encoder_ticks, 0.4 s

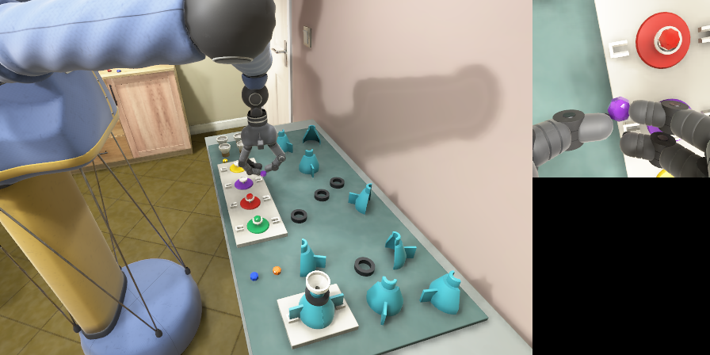R joints 98 31 -115 118 -69 -4 2, 637 -108 98, 1 0 -100, -99 13 -1, 9, tips 0 -19 159, 15 16 160, -15 10 158. Torso joints 758. Base. Camera 551 -953 668, 9 81 -58, 99 -16 -6
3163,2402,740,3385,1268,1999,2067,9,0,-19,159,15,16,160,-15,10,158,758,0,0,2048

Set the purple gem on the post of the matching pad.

3145,2349,745,3449,1265,1966,2179,0,0,-15,156,15,10,158,-15,10,159,756,0,0,2048
